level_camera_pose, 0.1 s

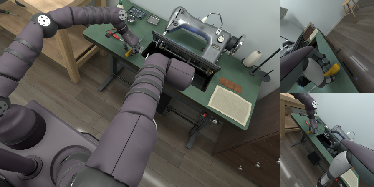R 170 608 390, 1 100 0, 21 0 98, 114, tips 15 -25 137, 21 109 140, 4 110 141, -13 110 136, -28 111 118. L 54 848 764, 12 99 10, -82 4 57, 15, tips 15 -19 140, 21 -49 141, 3 -49 140, -13 -46 135, -27 -46 121. Camera 1646, 12 87 48, 99 -14 0
R542652347501600500521500598114t500500500i500500500m500500500r500500500l500500500 L514712441512599510418504557015t500500500i500500500m500500500r500500500l500500500

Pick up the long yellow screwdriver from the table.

Rt500500501l500500499 L515717443513599512418504557001t502454482i496526485m502512493r500502500l500499500
